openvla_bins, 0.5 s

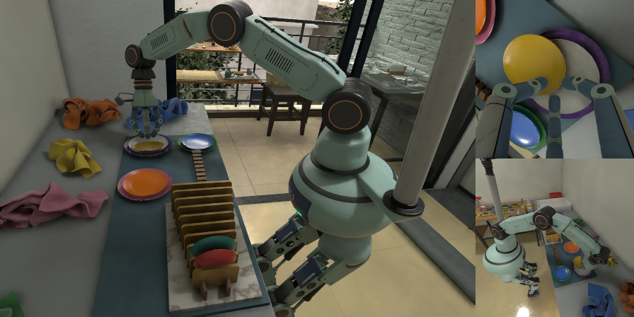R -311 -85 1002, 2 97 23, -31 -21 93, 24, tips 0 -20 147, 17 10 147, -18 10 147. Base. Camera 548, 9 -84 -53

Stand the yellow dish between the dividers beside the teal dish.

136 131 105 184 123 146 43 128 128 128 128 128 128 128 128 128 128 128 128
